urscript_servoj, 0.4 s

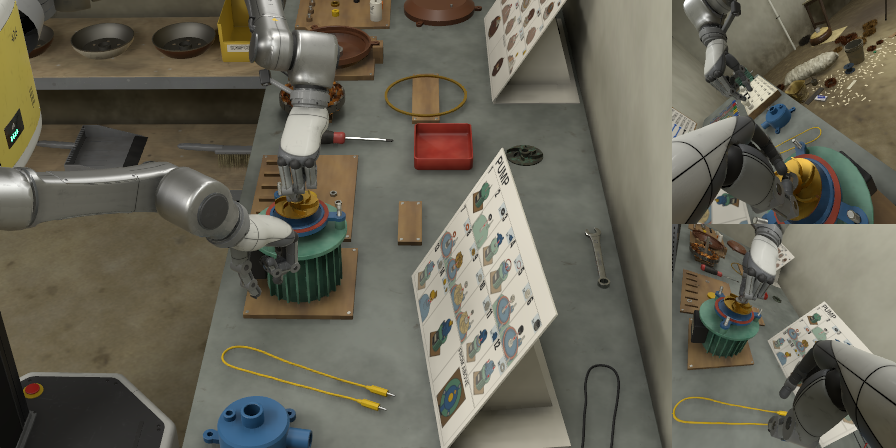R joints 95 91 -106 125 92 -30 7, 577 -326 225, 0 0 -100, 71 70 0, 13, tips 15 30 134, 16 71 135, 7 47 81, -11 43 72. L joints 84 40 -77 100 106 -51 -27, 595 -48 189, 0 0 -100, 14 99 0, 0, tips 18 -40 122, 19 -64 123, 7 -47 72, -11 -45 64. Torso joints 722. Base. Camera 797 -1569 1246, -7 80 -59, 100 6 -4
servoj([1.6513, 1.5908, -1.8446, 2.1772, 1.5994, -0.5197, 0.1136]) # right
rq_move(222) # right
set_thumb([0.015, 0.030, 0.134]) # right
set_index([0.016, 0.071, 0.135]) # right
set_middle([0.007, 0.047, 0.081]) # right
set_ring([-0.011, 0.043, 0.072]) # right
servoj([1.4627, 0.6932, -1.3444, 1.7534, 1.8460, -0.8821, -0.4774]) # left
rq_move(255) # left
set_thumb([0.018, -0.040, 0.122]) # left
set_index([0.019, -0.064, 0.123]) # left
set_middle([0.007, -0.047, 0.072]) # left
set_ring([-0.011, -0.045, 0.064]) # left
set_torso([0.722])
set_base([0.000, 0.000, 0.0000])

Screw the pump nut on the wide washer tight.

servoj([1.6525, 1.5879, -1.8501, 2.1758, 1.5970, -0.5162, 0.1153]) # right
rq_move(223) # right
set_index([0.016, 0.072, 0.135]) # right
set_middle([0.007, 0.047, 0.080]) # right
servoj([1.3729, 0.7370, -1.3861, 2.0048, 1.0665, -0.8944, 0.6714]) # left
rq_move(241) # left
set_thumb([0.017, -0.035, 0.122]) # left
set_index([0.018, -0.067, 0.123]) # left
set_torso([0.723])
set_base([0.000, 0.000, -0.0007])
